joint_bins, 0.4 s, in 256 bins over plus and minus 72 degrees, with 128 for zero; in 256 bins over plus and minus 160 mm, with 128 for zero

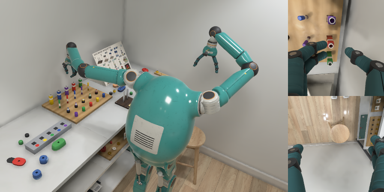R joints 116 52 -52 99 119 -115 -6, 361 -89 1233, 0 0 -100, 0 100 0, 126, tips 0 -75 146, 12 74 147, -12 74 147. L joints -37 76 61 56 -109 92 37, 61 852 967, 0 16 -99, -5 99 16, 34, tips 0 26 145, 12 -25 146, -12 -25 146. Torso joints 474. Base. Camera -1093 -430 1896, 74 39 -55, 52 -85 9

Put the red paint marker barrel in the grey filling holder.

128 128 128 128 128 128 128 255 128 128 128 128 128 128 128 128 128 133 130 121 126 128 126 129 65 128 127 129 128 129 128 128 129 128 128 128 128 128
